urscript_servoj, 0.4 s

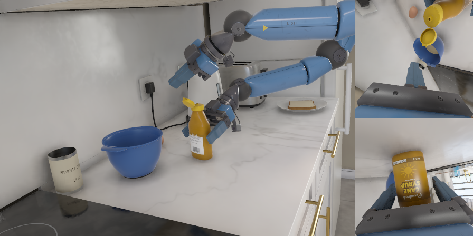R joints 11 21 61 59 -39 -70, 727 -223 75, 82 38 -42, -42 91 0, 94. L joints -28 55 39 8 -40 35, 789 -191 250, 67 -46 -59, 6 82 -58, 0. Torso joints 817. Camera 1008 679 408, -23 -93 -28, -96 27 -11
servoj([0.1983, 0.3646, 1.0692, 1.0357, -0.6764, -1.2238]) # right
rq_move(0) # right
servoj([-0.4966, 0.9562, 0.6810, 0.1404, -0.6994, 0.6157]) # left
rq_move(255) # left
set_torso([0.817])

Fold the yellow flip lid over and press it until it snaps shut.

servoj([0.1998, 0.3631, 1.0721, 1.0346, -0.6783, -1.2229]) # right
rq_move(57) # right
servoj([-0.5030, 0.9564, 0.6042, 0.1496, -0.6253, 0.5932]) # left
